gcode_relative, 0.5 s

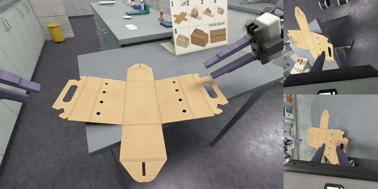R 482 -271 111, 11 73 -68, -2 -68 -74, 48. L 416 271 112, 32 -51 -80, -2 84 -55, 48. Base. Head -5 44. Camera 152 -7 335, 72 -6 -69, -9 -100 0

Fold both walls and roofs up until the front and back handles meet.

T1 G91 G1 X12.6 Y-54.7 Z-33.0 A5.3 B2.3 C2.4 S47.7
T2 G91 G1 X-0.4 Y-7.7 Z-35.5 A-18.4 B-4.3 C1.4 S48.5
